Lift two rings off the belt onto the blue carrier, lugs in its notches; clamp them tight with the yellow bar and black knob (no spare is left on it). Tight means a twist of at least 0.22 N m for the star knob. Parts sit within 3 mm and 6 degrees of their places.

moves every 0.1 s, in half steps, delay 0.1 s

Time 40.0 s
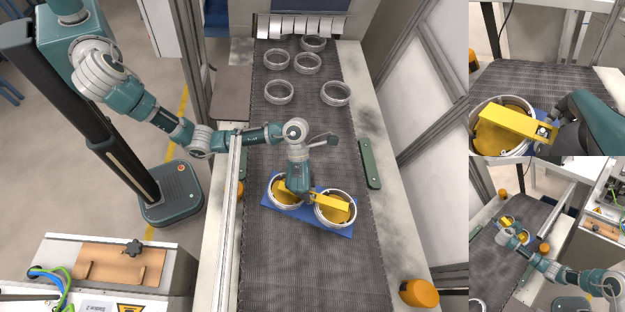C560 R561679321547586481463500407014t516528624i516567625m506545563r490543556l478541551e469667365

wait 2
R497500502t500511497i501489497
R497498502t500504499i500496499
Rt500499500i500501500
Rt500499500i500501500
Rt500498500i500501500
Rt500498500i500502500
Rt499493500i500505500m500499502r500499501l500499501
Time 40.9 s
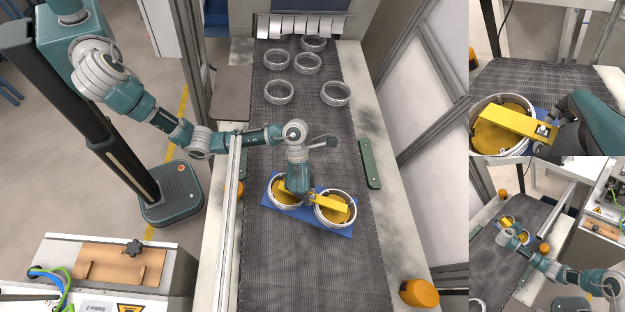C560 R561680321547586481463500407017t516526624i516570625m506545563r490543556l478541551e468667365

Rt499493500i500506500m500499505r500497503l501498503
Rt499494500m500498507r500498506l501498505
R497494500m500499507r500499504
R496474501t500493500i500506500m500500506r500500503
R494448502497500500500r500500502l500500502
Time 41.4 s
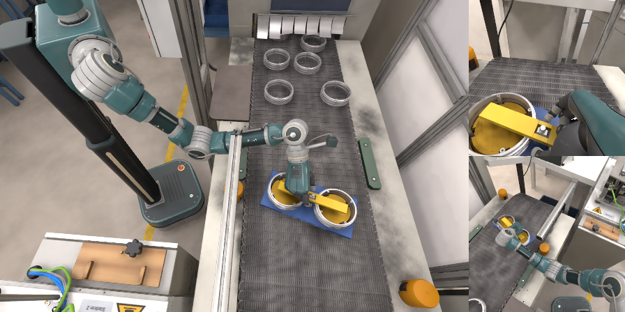C560 R561680321547586482463500407026t515518624i516576625m506543570r490540561l479539556e468667365

R486420505487500500500r500500502
R474402509477502500500m500500501r500500502l500500502
R463394511469504499500r500500502l500500502
R454392512466506498500r500500502e501500512
R448392512464506499500r500500502e499504538
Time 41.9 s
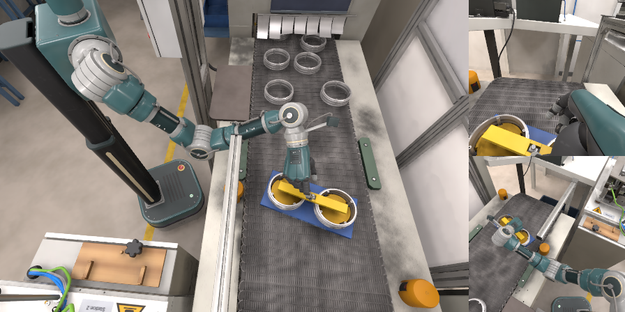C560 R556660322547583469462488408035t515512624i516582625m506543574r490540564l479539558e470666364

R446394511464506499500e497504552
R440396508464504499500e493506533
R435400504466504498500e491508517
R429404499468504497500e488510507
R424410495470504497500
